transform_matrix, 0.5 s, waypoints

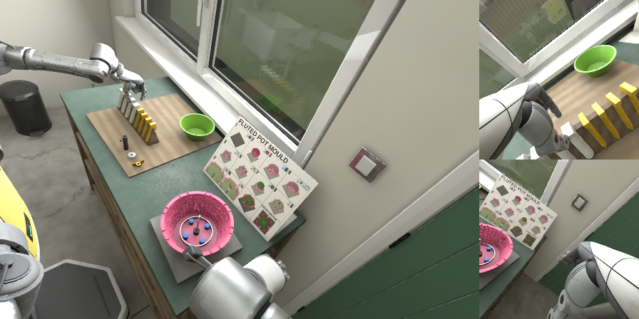R 449 -461 333, 0 0 -100, 100 0 0, 104, tips 9 -10 133, 25 112 135, 6 113 135, -11 113 131. L 603 486 148, 0 -1 -100, -100 -4 0, 22, tips 14 -24 134, 17 -78 136, 7 -47 80, -11 -44 72. Base. Camera 237 -513 867, 55 46 -70, 77 -60 22
right matrix: 0.000 1.000 -0.002 0.449 1.000 0.000 0.000 -0.461 0.000 -0.002 -1.000 0.333; gripper: 0.104; thumb: 0.009 -0.010 0.133; index: 0.025 0.112 0.135; middle: 0.006 0.113 0.135; ring: -0.011 0.113 0.131
left matrix: 0.037 -0.999 0.000 0.603 -0.999 -0.037 -0.007 0.486 0.007 0.001 -1.000 0.148; gripper: 0.022; thumb: 0.014 -0.024 0.134; index: 0.017 -0.078 0.136; middle: 0.007 -0.047 0.080; ring: -0.011 -0.044 0.072
base: 0.000 0.000 0.000

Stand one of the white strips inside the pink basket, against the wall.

right matrix: 0.000 1.000 -0.003 0.449 1.000 0.000 -0.002 -0.461 -0.002 -0.003 -1.000 0.333; middle: 0.007 0.113 0.135
left matrix: 0.044 -0.999 0.002 0.604 -0.999 -0.044 0.000 0.488 0.000 -0.002 -1.000 0.141; thumb: 0.015 -0.024 0.134; index: 0.016 -0.077 0.136
